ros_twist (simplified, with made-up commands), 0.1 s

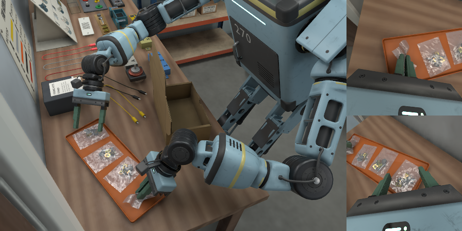R 689 -41 45, 40 62 -68, 84 -55 -1, 74. L 607 248 24, 57 -5 -82, -9 -100 0, 4. Base. Camera 684 603 729, -30 -62 -73, -91 42 2

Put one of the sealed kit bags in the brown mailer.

right_twist: {linear: {x: 0.000, y: 0.000, z: 0.000}, angular: {x: 0.00, y: 0.00, z: 0.00}}
right_gripper: {position: 0.074}
left_twist: {linear: {x: 0.000, y: 0.000, z: 0.000}, angular: {x: 0.00, y: 0.00, z: 0.00}}
left_gripper: {position: 0.005}
cmd_vel: {linear: {x: 0.000, y: 0.000}, angular: {z: 0.00}}
